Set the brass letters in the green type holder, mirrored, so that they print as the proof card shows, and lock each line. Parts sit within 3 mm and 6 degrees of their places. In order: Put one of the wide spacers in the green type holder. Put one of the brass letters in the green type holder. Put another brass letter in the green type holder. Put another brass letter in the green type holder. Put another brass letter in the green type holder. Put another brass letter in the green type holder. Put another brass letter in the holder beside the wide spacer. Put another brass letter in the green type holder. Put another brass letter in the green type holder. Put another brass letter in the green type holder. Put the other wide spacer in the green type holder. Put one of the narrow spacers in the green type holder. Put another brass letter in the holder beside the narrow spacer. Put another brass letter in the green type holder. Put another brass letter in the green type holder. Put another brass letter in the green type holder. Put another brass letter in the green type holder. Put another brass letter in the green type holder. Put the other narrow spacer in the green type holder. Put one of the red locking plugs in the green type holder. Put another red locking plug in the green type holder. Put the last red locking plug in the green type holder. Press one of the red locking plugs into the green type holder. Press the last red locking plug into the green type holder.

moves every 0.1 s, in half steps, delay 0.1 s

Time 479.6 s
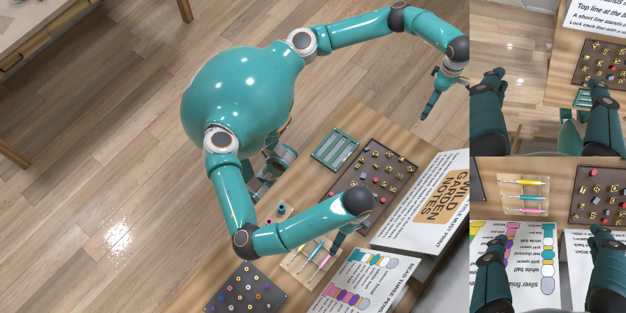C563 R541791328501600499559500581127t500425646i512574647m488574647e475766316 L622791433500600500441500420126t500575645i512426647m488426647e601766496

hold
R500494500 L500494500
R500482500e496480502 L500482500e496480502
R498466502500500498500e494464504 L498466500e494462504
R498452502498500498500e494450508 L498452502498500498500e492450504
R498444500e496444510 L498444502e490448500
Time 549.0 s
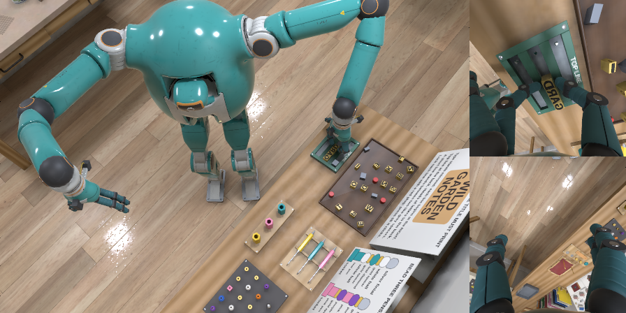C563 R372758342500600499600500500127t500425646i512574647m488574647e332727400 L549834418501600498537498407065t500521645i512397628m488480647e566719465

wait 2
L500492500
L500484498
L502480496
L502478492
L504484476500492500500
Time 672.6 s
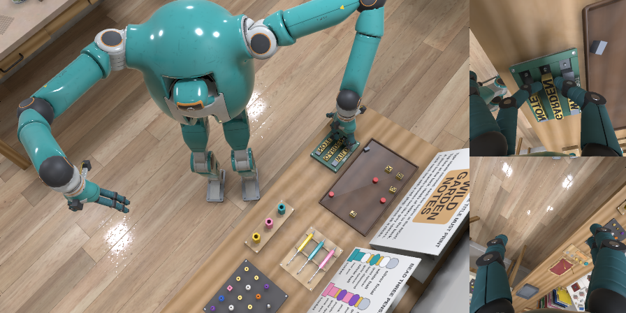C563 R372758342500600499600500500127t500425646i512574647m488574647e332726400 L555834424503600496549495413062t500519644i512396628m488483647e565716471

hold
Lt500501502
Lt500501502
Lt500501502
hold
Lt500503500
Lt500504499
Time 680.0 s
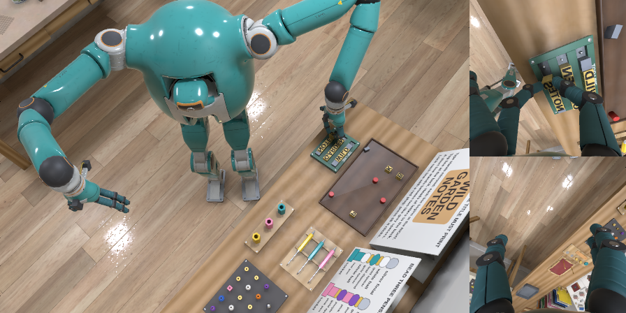C563 R372758342500600499600500500127t500425646i512574647m488574647e332726400 L547831430506600495541493409056t500515645i512396628m488487648e563713473

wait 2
L500502498500502500500
L500506498500504500500
L500508498
L500506500
L498504502
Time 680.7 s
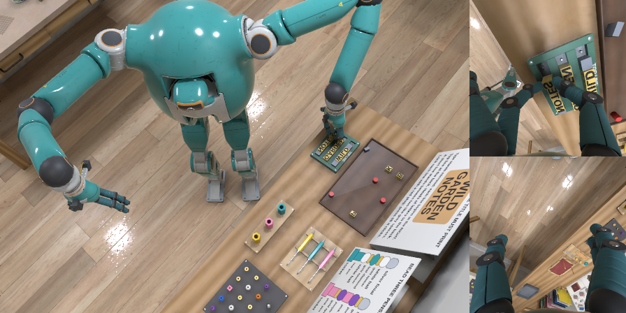C563 R372758342500600499600500500127t500425646i512574647m488574647e332726400 L547832429506600495540493408056t500515645i512396628m488487648e564714472

L496502502
L496504500
L498506498500500502500
L500506496504500506500
L502506494506500508500
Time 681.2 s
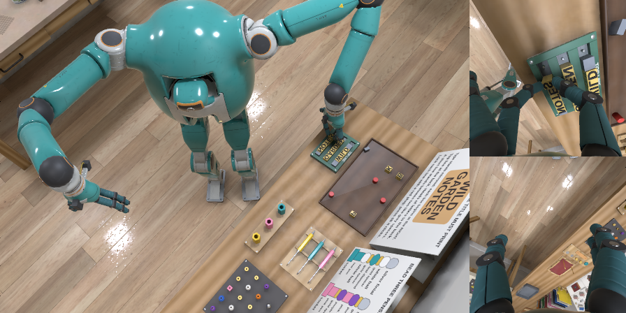C563 R372758342500600499600500500127t500425646i512574647m488574647e332726400 L547833429505600495540494409056t500515645i512396628m488487648e564715472

hold
L500500498502500502500
hold
hold
Lt500506500m500496500
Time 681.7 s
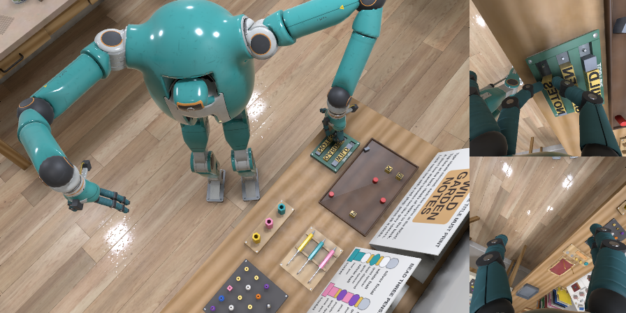C563 R372758342500600499600500500127t500425646i512574647m488574647e332726400 L547834429501600498540498408056t500515645i512396628m488487648e565716471

Lt500504499
Lt500504498
Lt500505499m500496500
Lt500506500m500498500
Lt500505502
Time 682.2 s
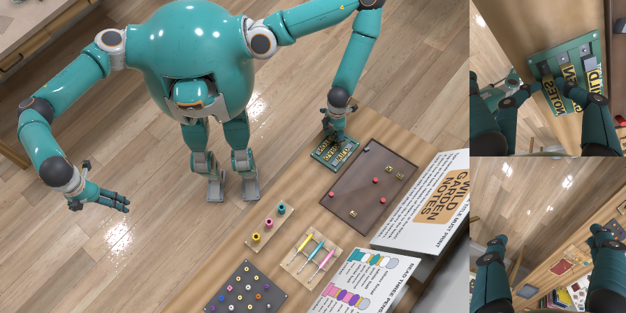C563 R372758342500600499600500500127t500425646i512574647m488574647e332726400 L547834429501600498540498408064t500520643i512396628m488482648e565716471

Lt500503503
Lt500498502
Lt500498502
Lt500498502
hold
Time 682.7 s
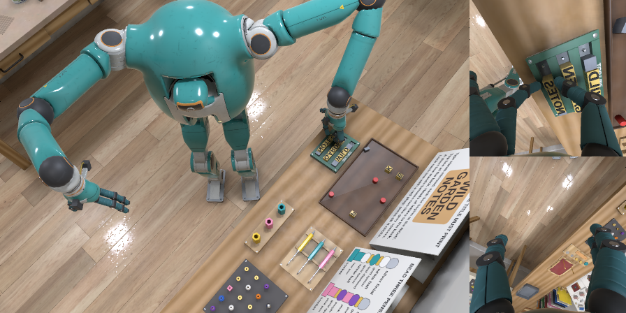C563 R372758342500600499600500500127t500425646i512574647m488574647e332726400 L547834429501600498540498408062t500518646i512396628m488482648e565716471

Lt500501500
L500500500t500503499
L500494500t500504499
L500486500t500504499
L502478498t500504499
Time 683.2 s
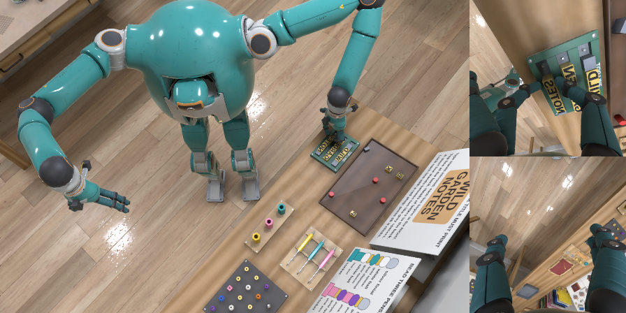C563 R372758342500600499600500500127t500425646i512574647m488574647e332726400 L547832429501600498540498408065t500521645i512396628m488482648e564715472

L506478498500498500500t500502499
L516484492500484500500t500499500
L530490486502466500500t500498501m500499499
L550494477504442502500e504510504
L564496471502424504500
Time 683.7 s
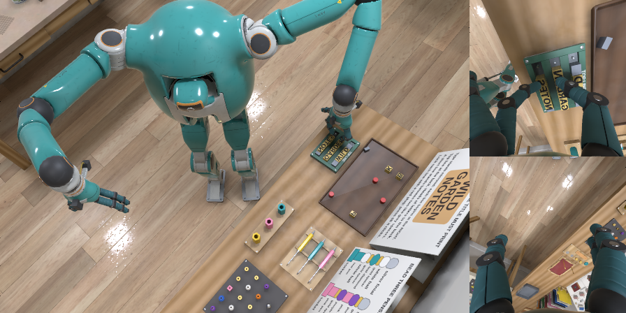C563 R372758342500600499600500500127t500425646i512574647m488574647e332726400 L554828426501600500562499422065t500521645i512396628m488481647e564713474

L569498467502416506500
L572502469502416504500
L566508471500422504500
L558510475500432504500
L544508481500450502500
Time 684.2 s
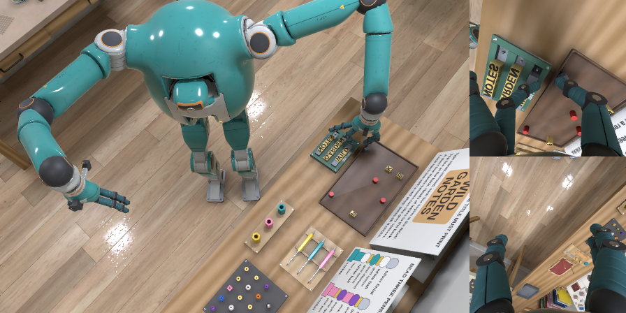C563 R372758342500600499600500500127t500425646i512574647m488574647e331726399 L570829418496600500598504479065t500521645i512396628m488481647e565717471

L528506488500468500500
L512504494500484500500
L504504498
hold
hold
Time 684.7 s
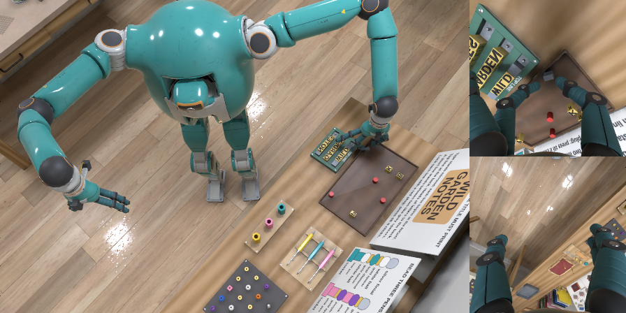C563 R372758342500600499600500500127t500425646i512574647m488574647e331726399 L575831416495600499600505500065t500521645i512396628m488481647e566720468

hold
L500502504
L500506506498502500500
L500512504
L500518502500502500500
L500520502
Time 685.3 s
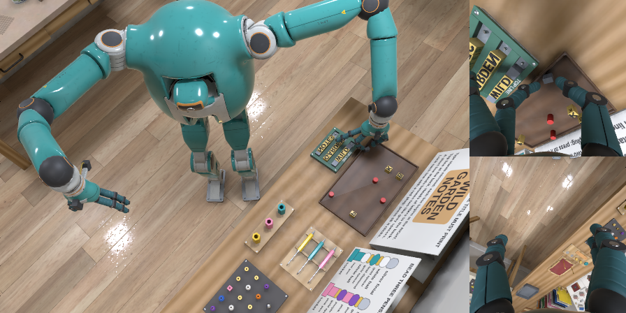C563 R372758342500600499600500500127t500425646i512574647m488574647e332726399 L575833416495600498600505499065t500521645i512396628m488481647e567721468

L500516500
L500508500
hold
hold
L500500500t500495500m500503501
hold
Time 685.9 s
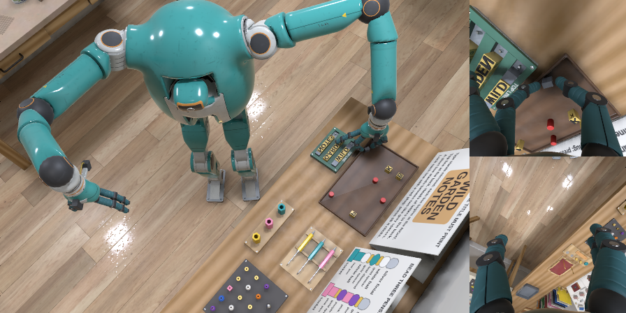C563 R372758342500600499600500500127t500425646i512574647m488574647e332726399 L575835416495600498600505498065t500521645i512396628m488481647e567722467

Lm500504500
Lm500505499
Lm500506499
hold
Lt500498500m500505499
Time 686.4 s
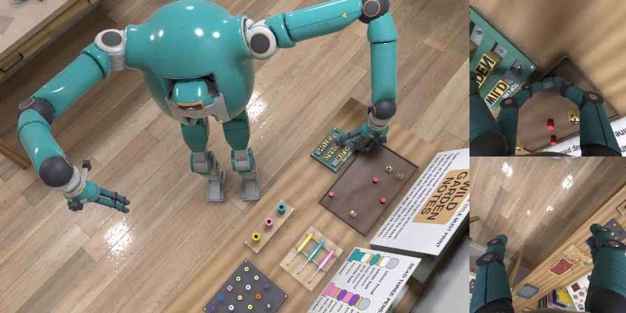C563 R372758342500600499600500500127t500425646i512574647m488574647e332726399 L575835416495600498600505499058t500517645i512396628m488486647e567722467

Lt500497500m500505499
Lt500496500m500505499
Lt500495499m500506499
Lt500494498m500507498
Lm500508497
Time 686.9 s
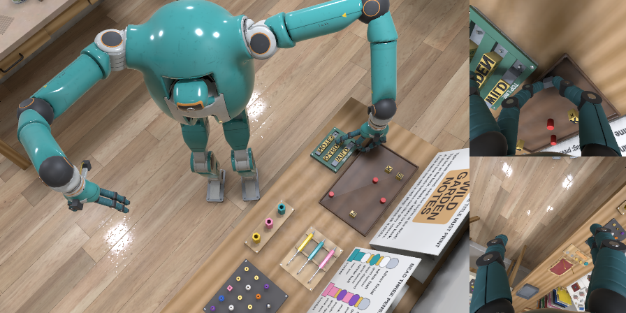C563 R372758342500600499600500500127t500425646i512574647m488574647e332726399 L575835416495600498600505498057t500515646i512396628m488486648e567722467

L500500500
L500490500
L500478500
L498468500
L494466502500502500500
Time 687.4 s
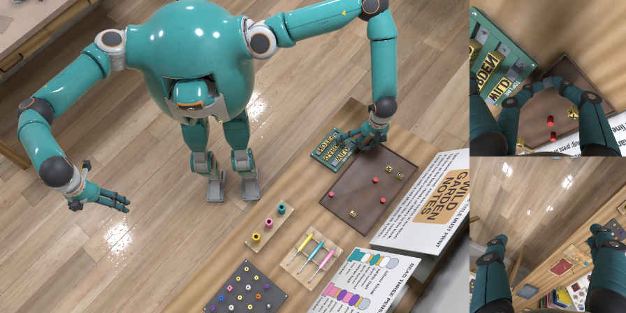C563 R372758342500600499600500500127t500425646i512574647m488574647e332726399 L575831417495600498600505499057t500515646i512396628m488487648e566719469

L486476508502516498500
L474488516502534496500
L456490527502556496500
L443490535500574494500
L437494539498584492500e488478526
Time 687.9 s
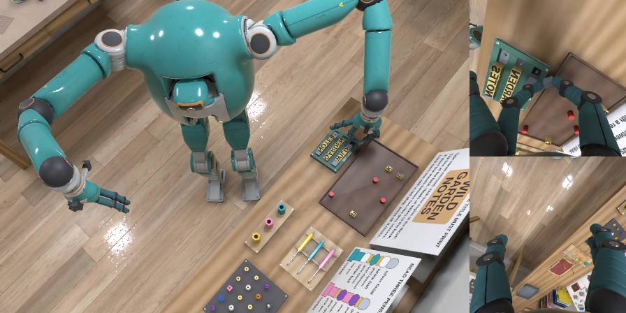C563 R372758342500600499600500500127t500425646i512574647m488574647e332726399 L566826422499600500591501459057t500515646i512396628m488487648e564713473

L437498541498584494500
L441502537498578494500
L449506533498568496500
L460504523498550498500
L474506516498530498500
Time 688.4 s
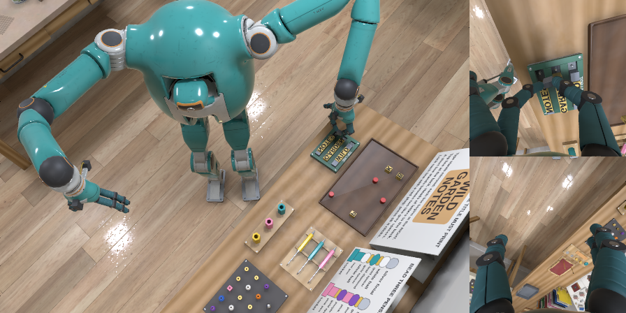C563 R372758342500600499600500500127t500425646i512574647m488574647e332726399 L552827432504600497546495411056t500515646i512396628m488487648e561709477

L488516506498514500500
L494526500500504500500
L498520498
L500510500
hold
